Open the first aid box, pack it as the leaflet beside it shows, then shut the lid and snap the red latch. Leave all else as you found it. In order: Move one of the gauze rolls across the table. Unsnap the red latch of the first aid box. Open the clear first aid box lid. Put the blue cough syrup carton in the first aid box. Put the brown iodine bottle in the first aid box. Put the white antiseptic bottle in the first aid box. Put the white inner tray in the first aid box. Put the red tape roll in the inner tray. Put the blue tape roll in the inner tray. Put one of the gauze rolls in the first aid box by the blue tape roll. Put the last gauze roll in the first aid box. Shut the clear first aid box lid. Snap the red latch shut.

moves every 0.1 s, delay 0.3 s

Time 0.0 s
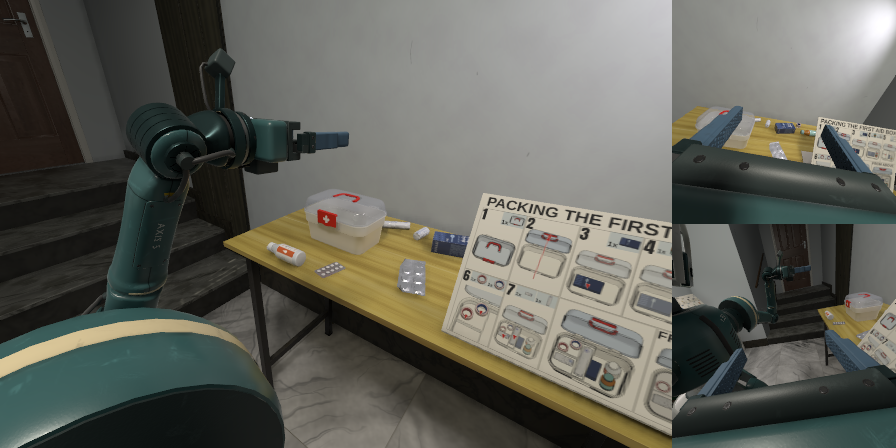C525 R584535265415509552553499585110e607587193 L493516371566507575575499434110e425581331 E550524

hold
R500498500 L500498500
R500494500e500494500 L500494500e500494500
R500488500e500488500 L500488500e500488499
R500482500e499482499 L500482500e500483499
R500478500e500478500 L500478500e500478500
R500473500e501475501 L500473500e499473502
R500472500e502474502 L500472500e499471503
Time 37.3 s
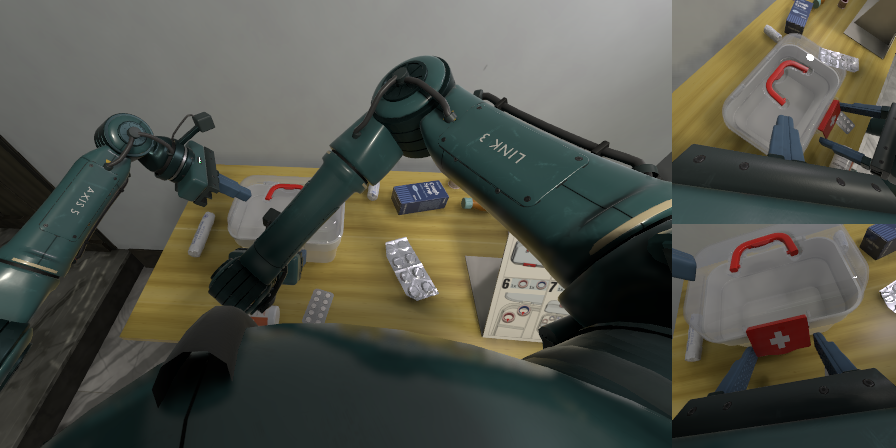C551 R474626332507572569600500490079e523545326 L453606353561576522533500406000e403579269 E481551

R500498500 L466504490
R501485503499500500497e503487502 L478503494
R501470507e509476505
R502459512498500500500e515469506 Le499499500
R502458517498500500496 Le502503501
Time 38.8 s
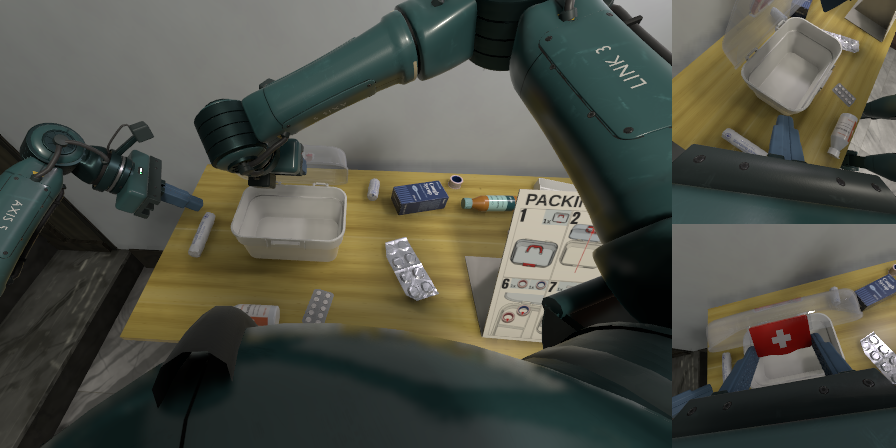C551 R477588359507577563600499490073e544520330 L434608348561576522533500406000e396578262 E481551

R505496548498500501500 L515506496
R505501547498500500500 L530511492
R505507544498500500500 L538514490
R504509538 L538514490
R503511531499500500500 L538515489
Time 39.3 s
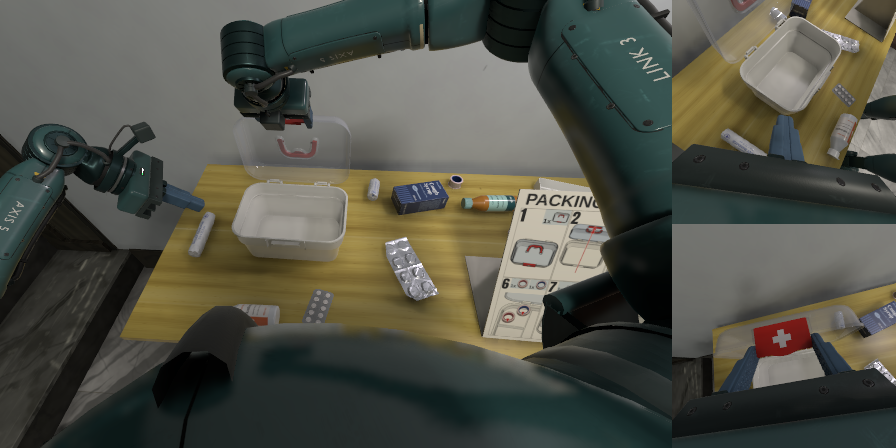C551 R479582383506580560600500490073e545521330 L438609347561576522533500406000e397581261 E481551

R502511525 L536517490
R501510518 L527519493
R500509513500500500500 L517521496
R500506507 L507518498
L502512500
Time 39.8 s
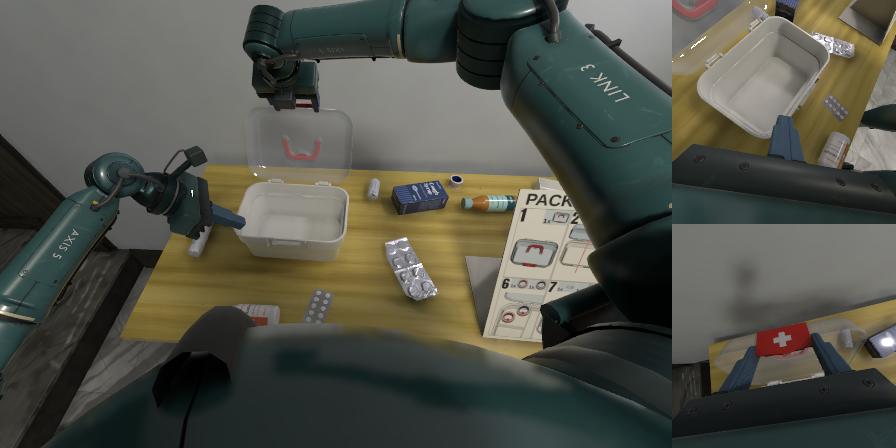C551 R481586401506582557600500490073e540528331 L457617342561576522533500406000e402588259 E481551

L500505501
hold
L500504500
hold
R499502500499500500513
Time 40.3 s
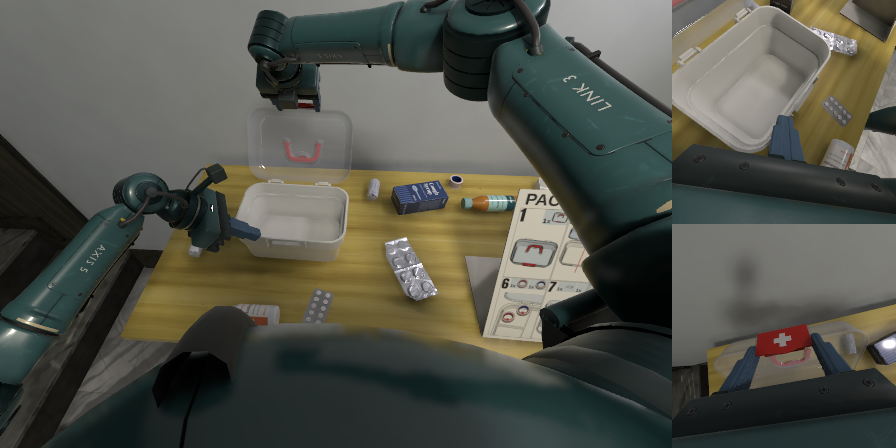C551 R481588404506581558599500490073e539530331 L460623341561576522533500406000e403589258 E481551

hold
R500500501
hold
R501497500
R500487491
R501478481499501500500
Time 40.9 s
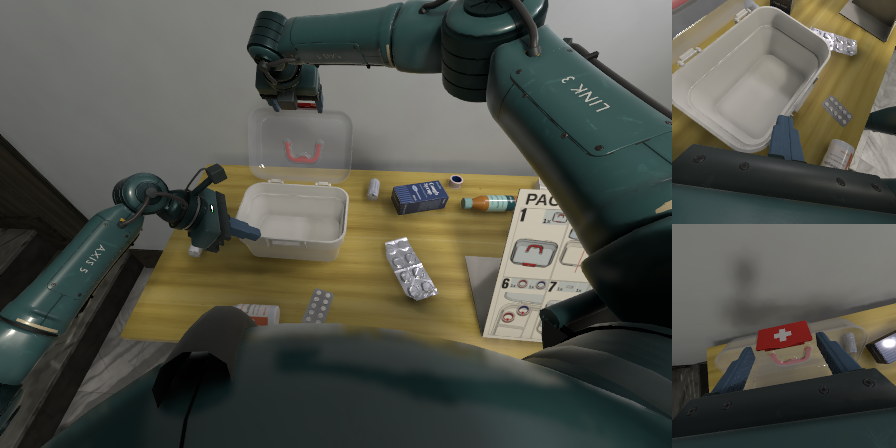C551 R481588404506582557600500490086e538530331 L460623341561576522533501406000e403589258 E481551

R511486474497506502500
R524503472495512505510 L500503500
R532517473494516506500 L498494499
R535522474493517506500 L496483497499500501540
R536525474492518506500e531503500 L490471494499500501540e491492499
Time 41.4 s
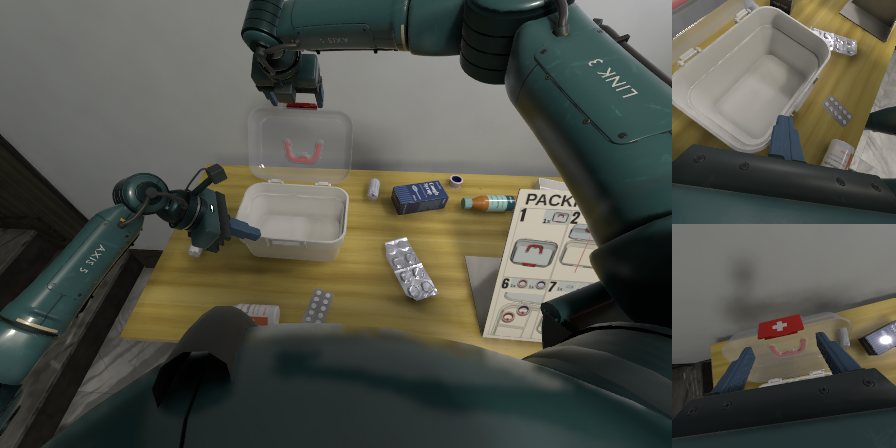C551 R484582395507583555599502485086e547524331 L460623341561576522533501406000e403589258 E481551

R537525473492518506500 L483467489499501500540e486491495
R538526474493517506500 L474475479500503499540e480493484
R540527476493517506500 L466487469500505499540
R543527480493517506500 L463493463500506499540
R544527484493517506500 L463494462500506498540
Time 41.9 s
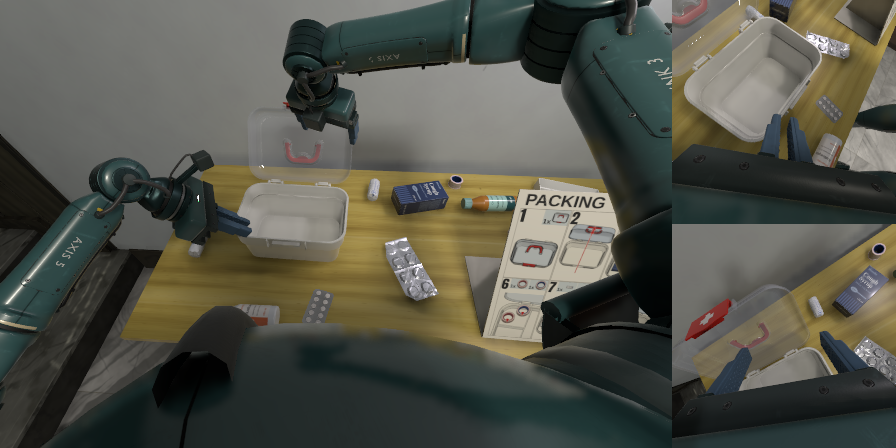C551 R502594381512590541589509455096e564527331 L455611338561577521533500405020e397586255 E481551

R545528492493517506500 L463494462499506498537
R545529500493517506500 L465495464499506499500
R543530508493517506500 L478496477
R540529513492517506500
R537528518493517506500
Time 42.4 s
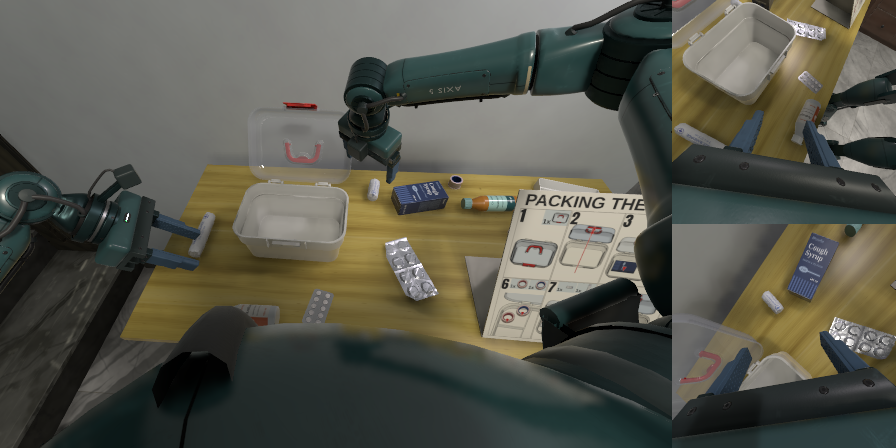C551 R525608373512596526569511429096e583534326 L435607319564575515523499403065e384582237 E481551

R535527520493517505500
R533526520493517505500
R532526520494517506500
R532525519494517506500
R529523518494515505500
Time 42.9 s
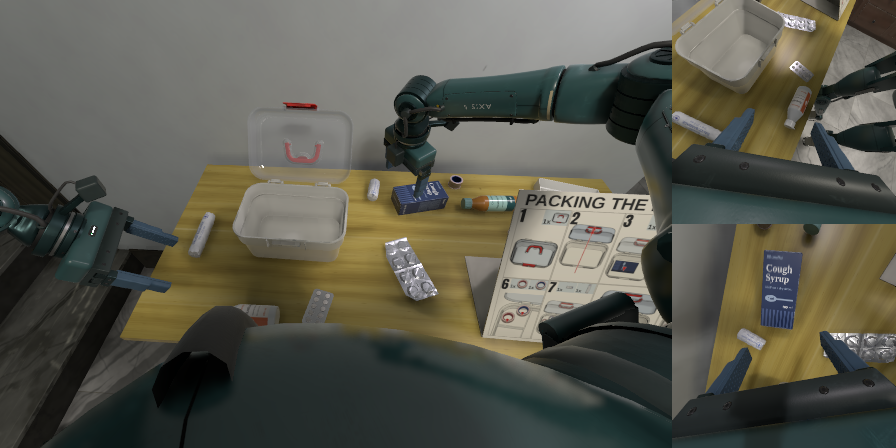C551 R545623381508599510543506410096e587543324 L432607315565575513521499402080e383581235 E481551

R518514512497510503500
hold
R501500500
R501500500500500500500
hold
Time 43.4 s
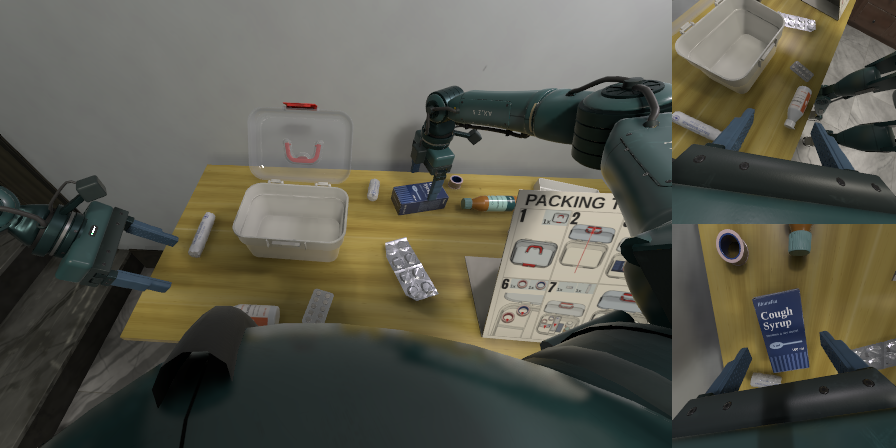C551 R558633389500600500519500402096e583550325 L432607315565575513521499402080e383581235 E481551

hold
hold
hold
R500499500
hold
R500499499
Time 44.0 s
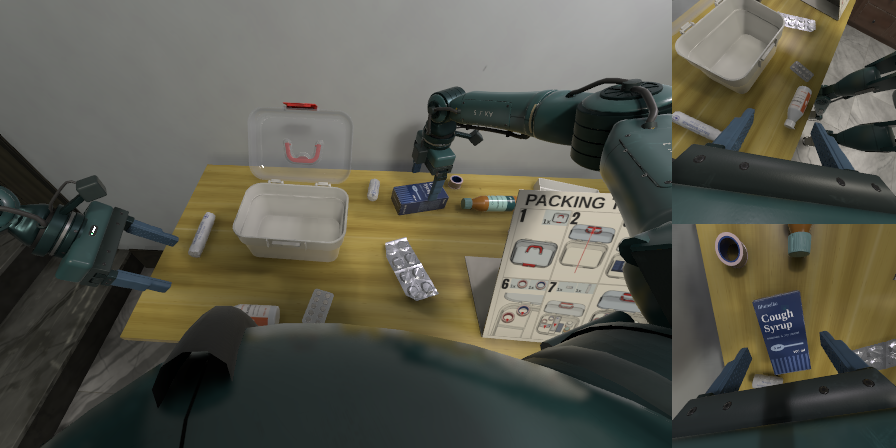C551 R558633389500600500519500402096e583550325 L432607315565575513521499402080e383581235 E481551

hold
R500500500
hold
R500507500
R500518499500501500500
R499526498500502500500
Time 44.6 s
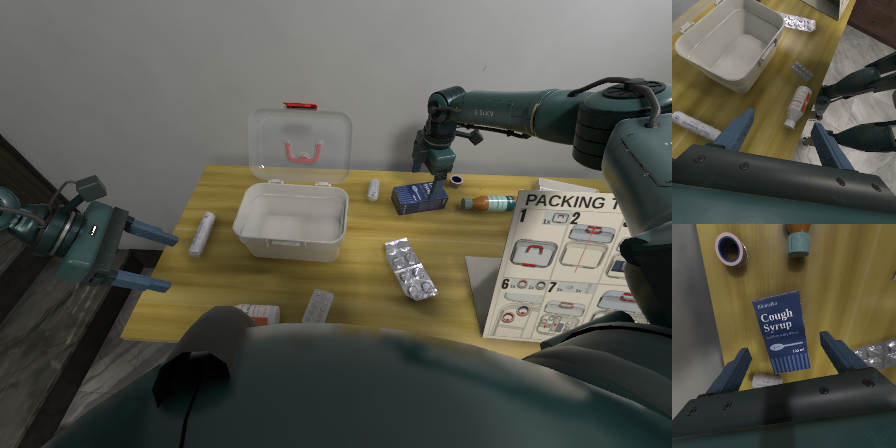C551 R558633389500600500519500402096e584550325 L432607315565575513521499402080e383581235 E481551

R499526498
R500522499
R500518500
R500513500
R499506500
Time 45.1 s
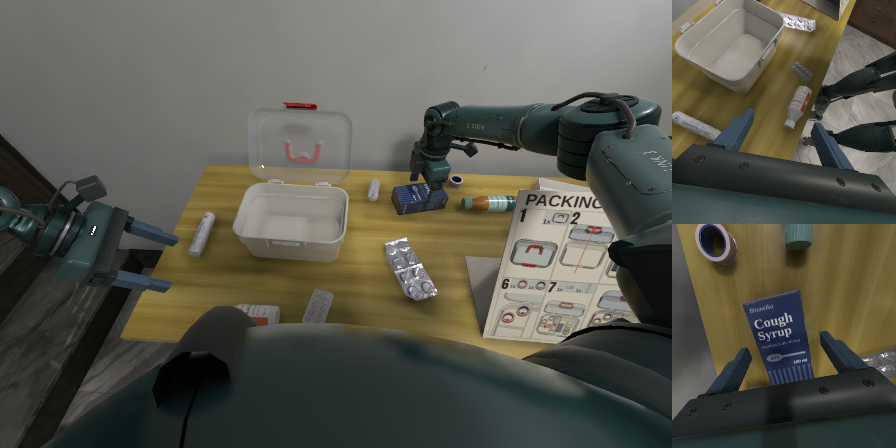C551 R558643388500600500517500402096e580556325 L432607315565575513521499402080e383581235 E481551

hold
hold
R500500500500500500462
hold
hold
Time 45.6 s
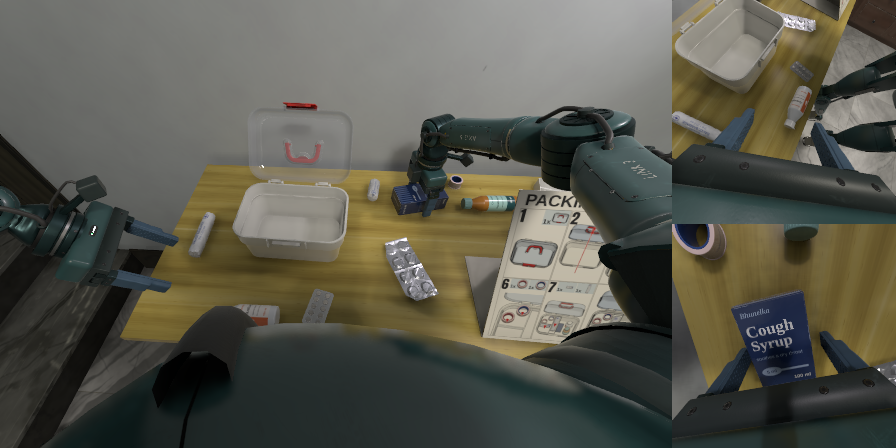C551 R557647388500600500517500402096e578558325 L432607315565575513521499402080e383581235 E481551

hold
hold
hold
hold
hold
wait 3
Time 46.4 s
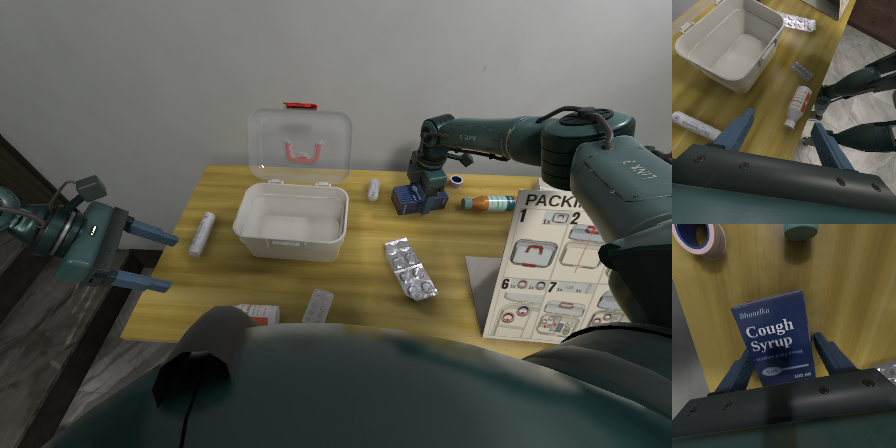C551 R557647388500600500517500402066e578558325 L432607315565575513521499402080e383581235 E481551

hold
hold
R501500500500500500490
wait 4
R499484500e507486501
R497467498
R490458491500501500500
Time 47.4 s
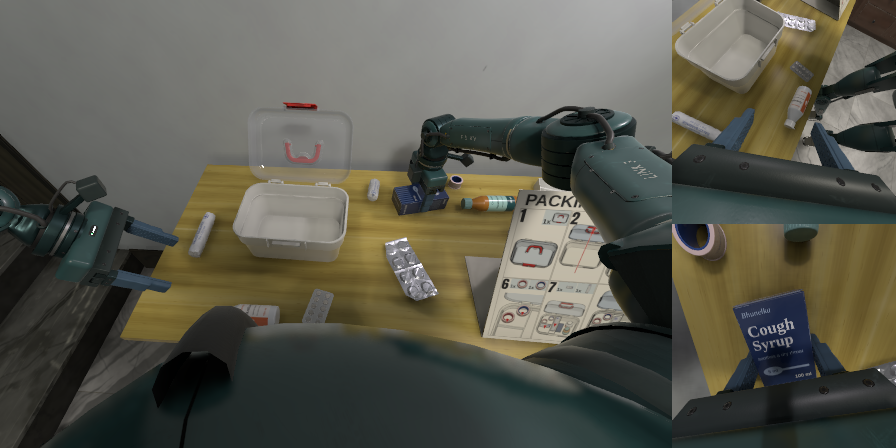C551 R558647388500600500517500402065e578558325 L432607315565575513521499402080e383581235 E481551

R481460481500502500500
R473464474500503500500
R468466470500503500500
R464468469500503500500
R462469470500504501500
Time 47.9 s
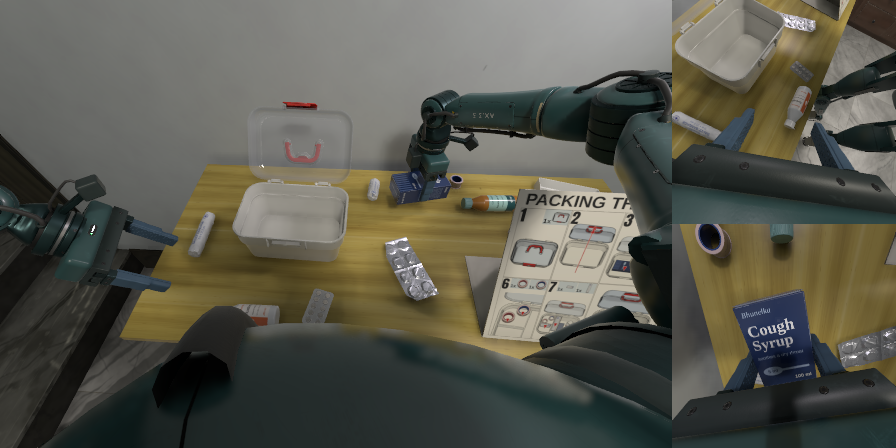C551 R550629381500600500515500401065e588545323 L432607315565575513521499402080e383581235 E481551

R458472472499504501500
R455476475499505500500
R450482483500505500500e474491512
R446488490500505500500e464493515 L499500500
R444494496500505501500e458497515
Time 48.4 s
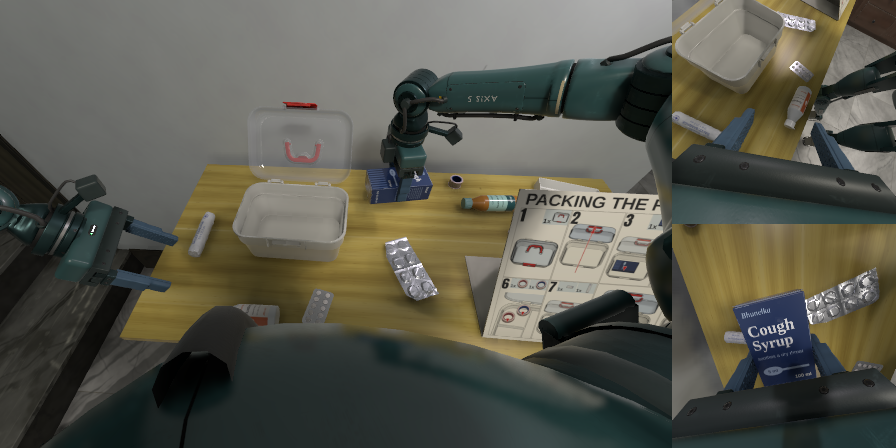C551 R530614366500600500508500400065e587538324 L432607315565575513521499402080e383581235 E481551

R443498498500505501500
R443501497500505501500
R443503495500504500500
R444505493501504500500
R444505493501504501500
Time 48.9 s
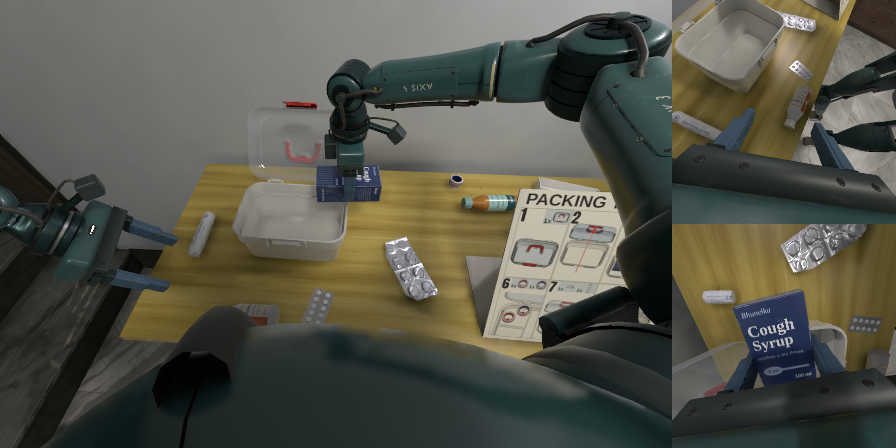C551 R501611364500600500499500400065e565537331 L432606315565575513521499402080e383581235 E481551

R444506493500504501500
R448507494500504500500
R467505496
hold
R501499502501500501500
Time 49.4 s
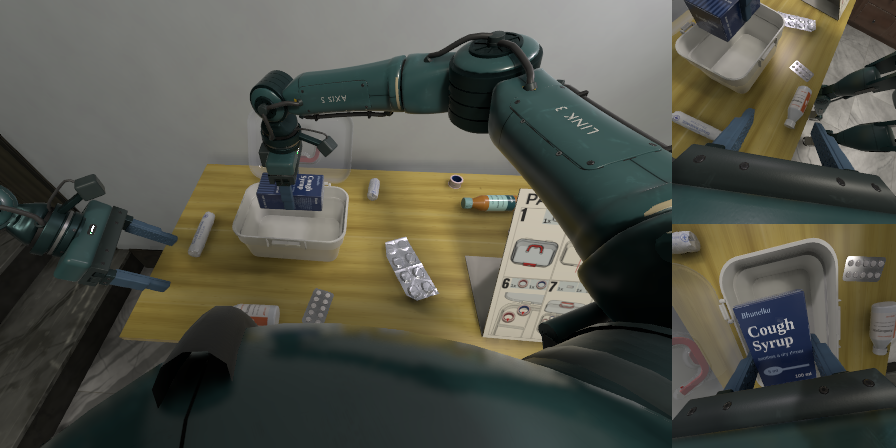C551 R472615360501600499491499400065e538542331 L432606315565575513521499402080e383581235 E481551

hold
R500501500
R498512500
R498526499
R498536499
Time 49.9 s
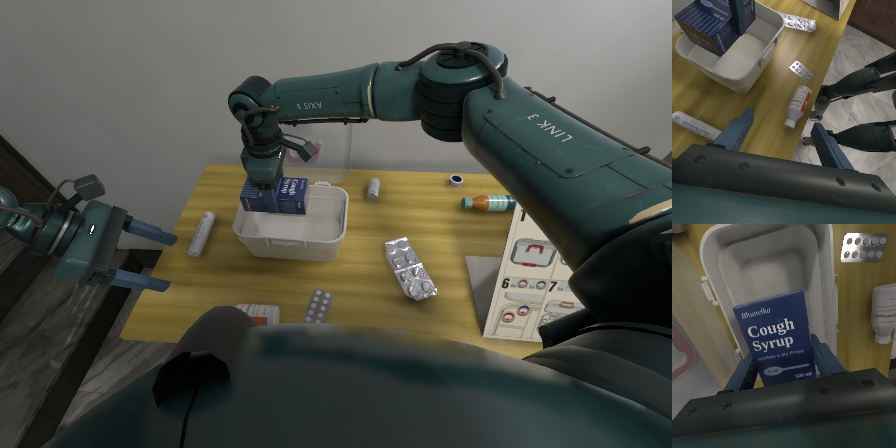C551 R469615360500600500491500400065e535542330 L432606315565575513521499402080e383581235 E481551

R499538500
R500538500
R500536499
R500529500
R500522500
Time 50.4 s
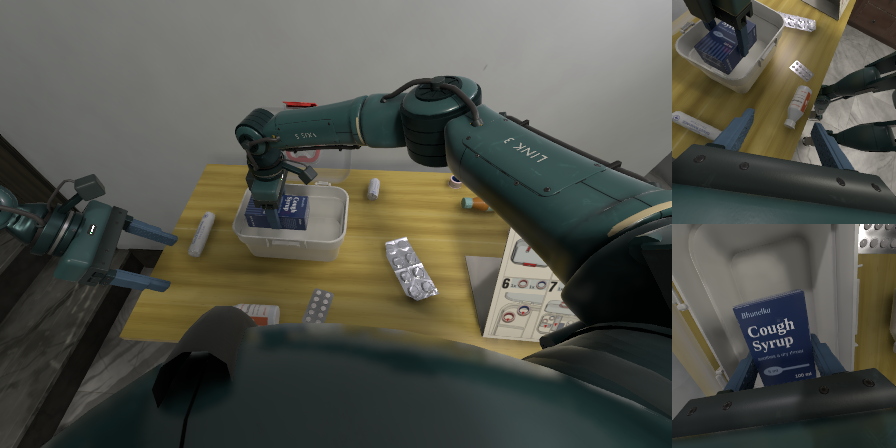C551 R469633360500600500490500400065e531552328 L432606315565575513521499402080e383581235 E481551

R500516500
R500513500
R500507500
hold
hold
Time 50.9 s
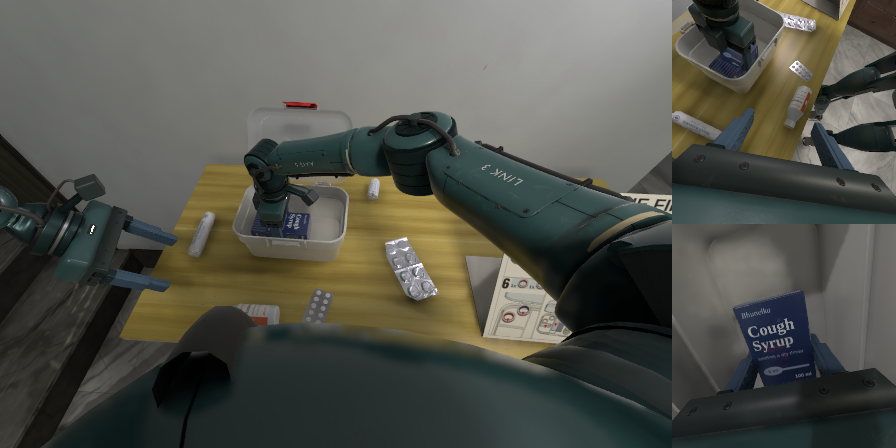C551 R469645360500600500490500400065e527560324 L432606315565575513521499402080e383581235 E481551

R500500500500500500515
hold
hold
hold
R500498500
R500485500
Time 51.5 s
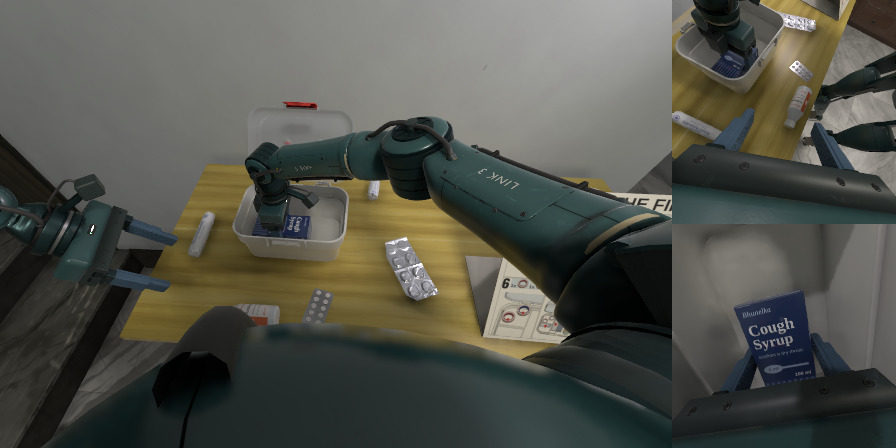C551 R469646360500600500490500400080e527560324 L432606315565575513521499402080e383581235 E481551

R500471500
R500463500
R500463500
R501463501
R504464500499500499500
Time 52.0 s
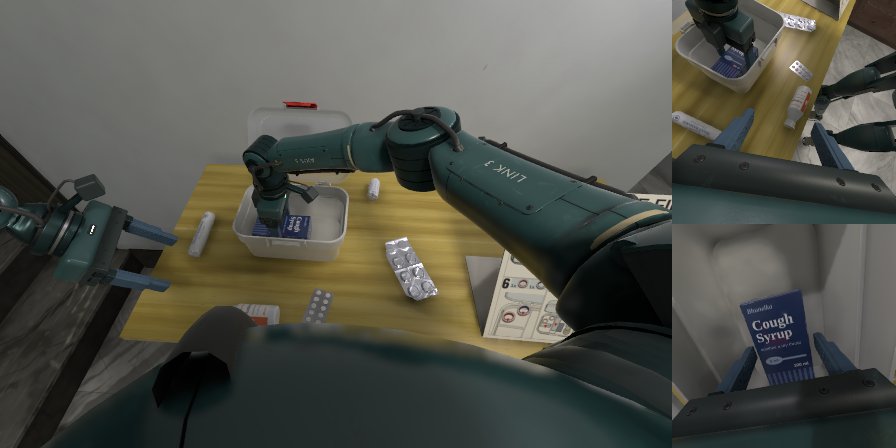C551 R468638360500600500490500400080e530554327 L432606315565575513521499402080e383581235 E481551

R520471501499500496500
R538479502499500493489e528479507
R551488502500500491500
R556492502499499490500
R559496503499499489500
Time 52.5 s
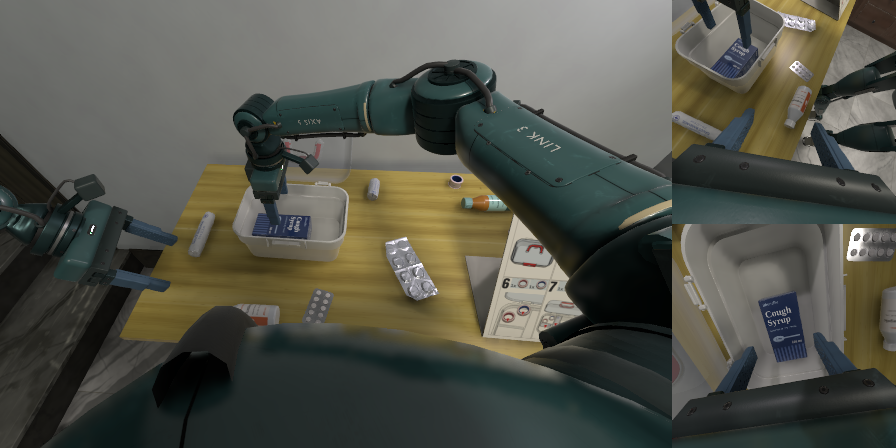C551 R474620360504600500491500400080e539543331 L432606315565575513521499402080e383581235 E481551

R559497505499499489500
R559499506499500488500
R559501508499500488500
R558504511499499488500
R556506514499499488500
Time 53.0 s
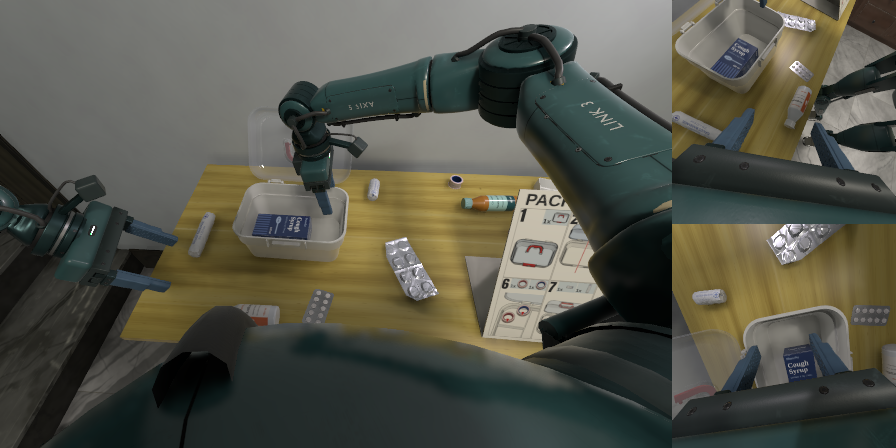C551 R503617362521598499492501400069e557538332 L432607315565575513521499402080e383581235 E481551

R556508516499499487500
R556509516499499487500e510501499
R556508517500499487500
R555507517500499487500
R556508516499499486500
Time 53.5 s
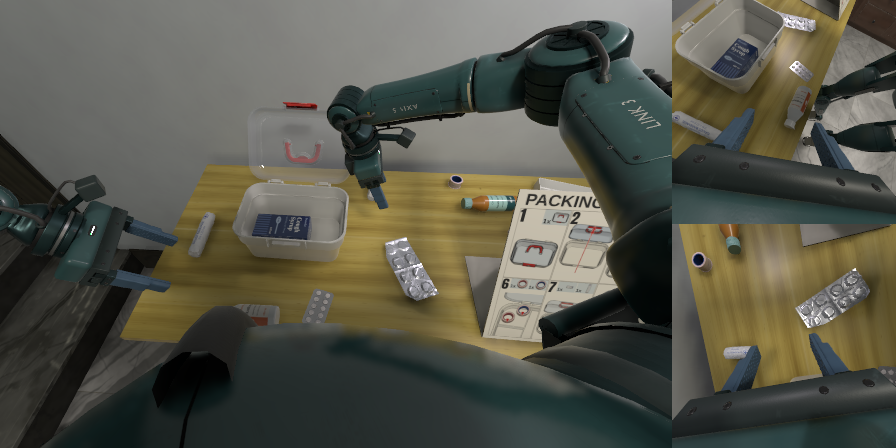C551 R533620368542591498494500400069e566538331 L432607315565575513521499402080e383581235 E481551

R555509516499499486500e507515498
R554511515500499486500e506518498
R554514513500499485500e504522497
R553517511500499485500e502524496
R552520508500499486500e501528496
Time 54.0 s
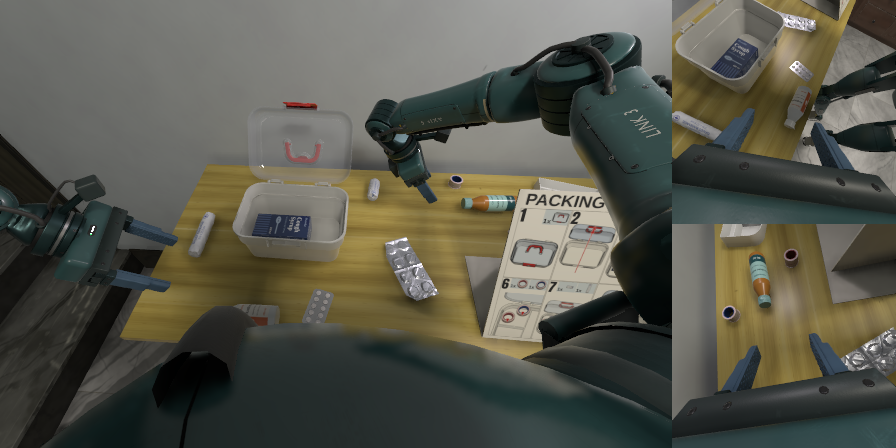C551 R563625376562578497495500400069e571544330 L432607315565575513521499402080e383581235 E481551

R550524506500499487500e497530495
R546525504499499487500e493533492
R528516502
R509506501500499497500
hold
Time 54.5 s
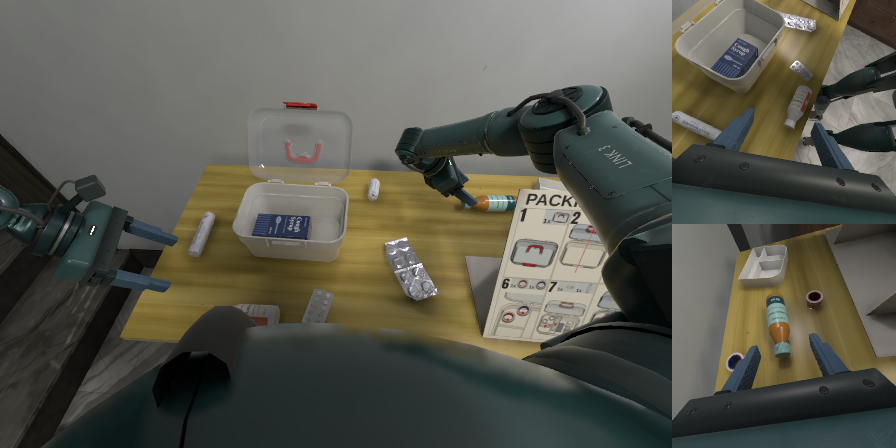C551 R590635381580560497497500400069e570558327 L432607315565575513521499402080e383581235 E481551

R499501500
hold
hold
R500501500
hold
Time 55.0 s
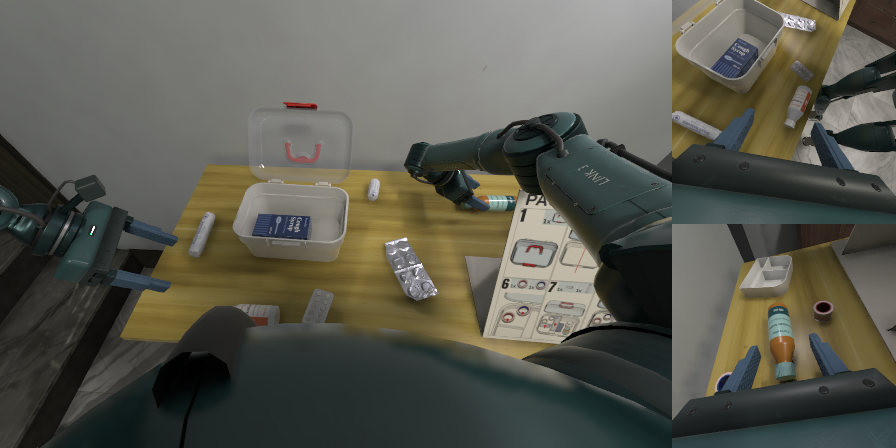C551 R595638381583556498498500400069e569561327 L432607315565575513521499402080e383581235 E481551

hold
hold
R497507502504501499486
R494514504507501499500
R492517504507501499500
R494516503506500499500
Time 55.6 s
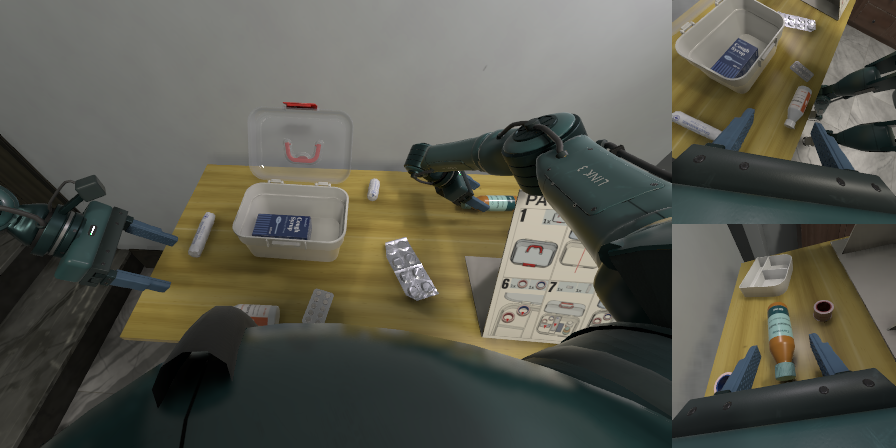C551 R595638381583556498497500400068e568562327 L432607315565575513521499402080e383581235 E481551

R497515502
R499513501502500500500
R499508500
R500503500500500500500
hold
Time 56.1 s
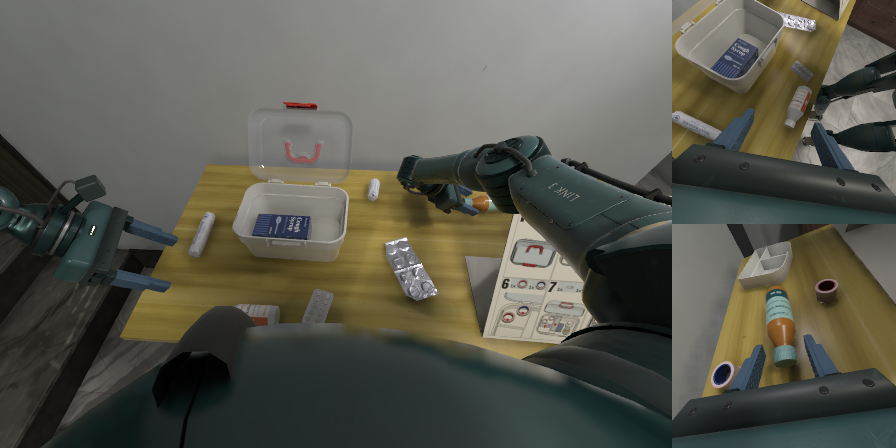C551 R593646383584554502496510401055e560571325 L432607315565575513521499402080e383581235 E481551

R500500501500500500460
R500500500500500500460
R500500500500500500460
R500500500500500500460
hold
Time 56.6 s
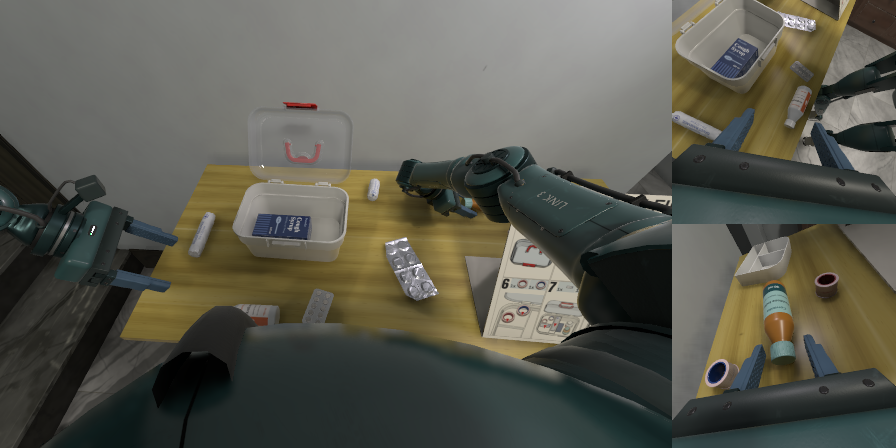C551 R593648383584554502496510401041e559572324 L432607315565575513521499402080e383581235 E481551

hold
hold
hold
R500485500
R498470500500500501500
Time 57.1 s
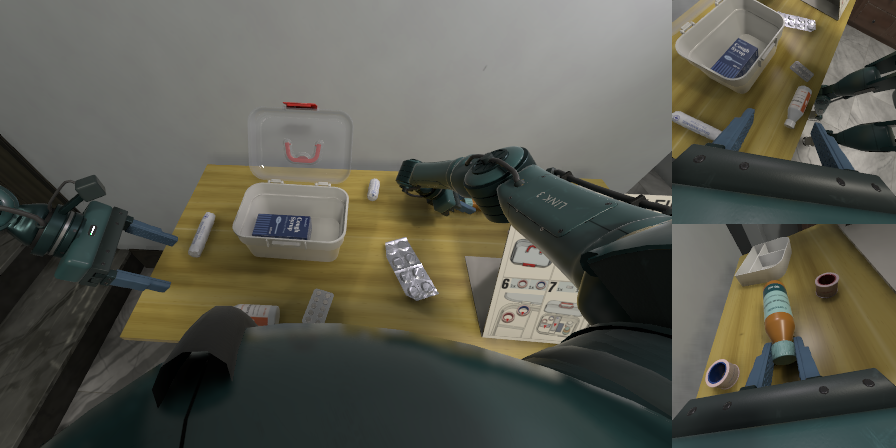C551 R593648383584554502496510401028e559572324 L432607315565575513521499402080e383581235 E481551

R491462498499499505500
R479465494498498510500
R471469492497497515500
R466474490496497517500
R463476489496496518500
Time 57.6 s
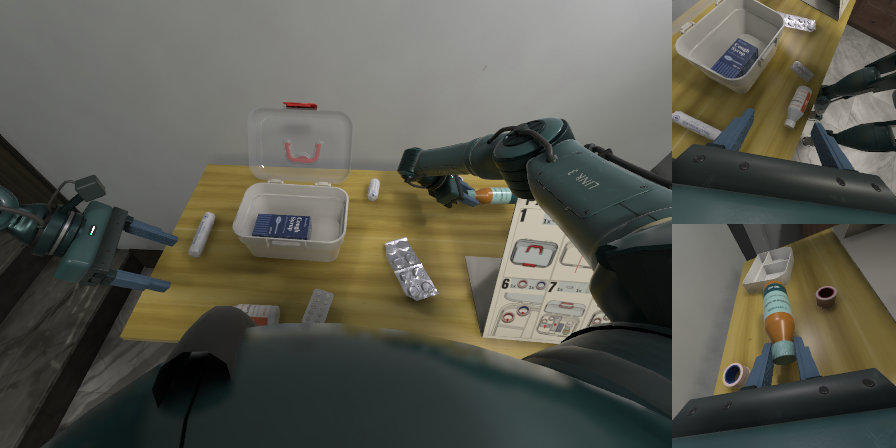C551 R588635382580560504498509400028e572556328 L432607315565575513521499402080e383581235 E481551

R462477490496496518500
R462477489496496518500
R461477489495496518500
R460476488496496518500
R459476488496496518500
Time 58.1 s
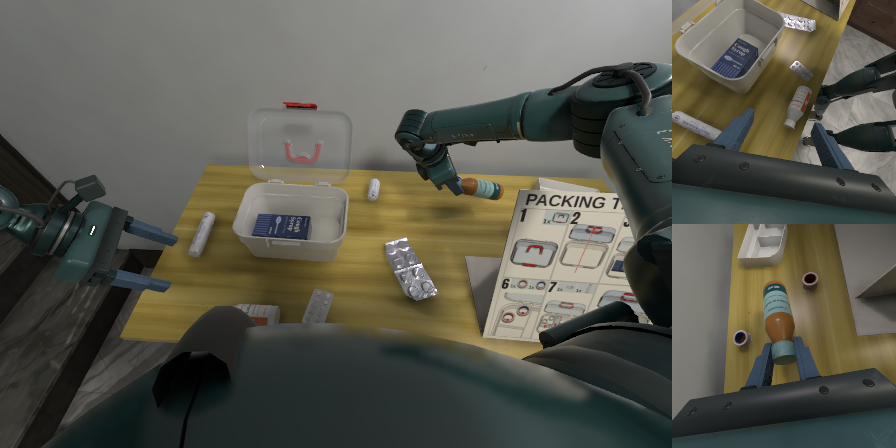C551 R571623377559581504503503400028e584543326 L432607315565575513521499402080e383581235 E481551

R459477487496496518500
R458477486496496518500e505490498
R458477486496496518500e504490498 Le501502500
R457476485496496518500
R458476484496496518500
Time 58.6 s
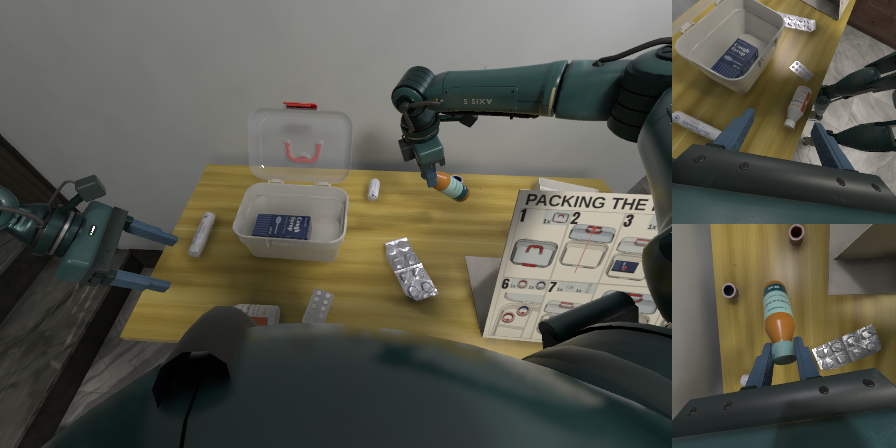C551 R547610370526597501511498401028e589538323 L432607315565575513521499402080e383581235 E481551

R457475484496496518500
R457475484496496518500
R455476484496495518500
R455478484496495518500
R455480484496496518500
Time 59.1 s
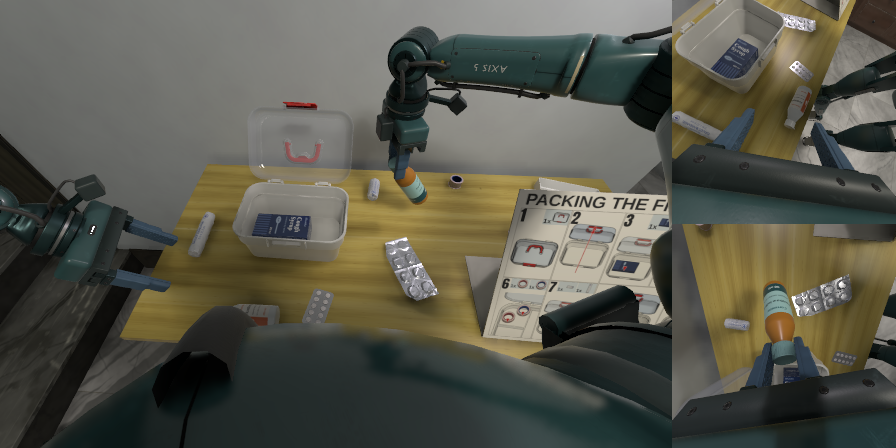C551 R525597362493600495519497402028e590535323 L432606315565575513521499402080e383582235 E481551

R455483484496496518500
R455489485496496518500
R457501485496496518500e494510503
R461512485497496517500
R476511490498497511500
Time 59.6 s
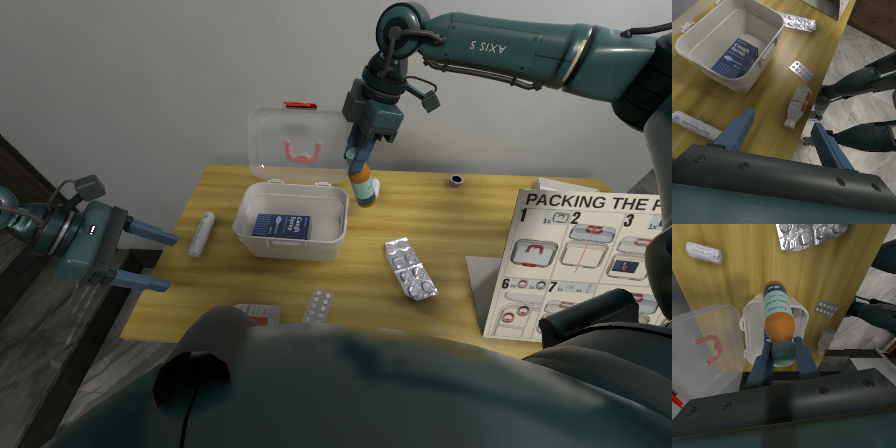C551 R503587355465593488527498404028e587538324 L432607315565575513521499402080e383582235 E481551

hold
R500500500500500501500
hold
hold
R502514500499501500500
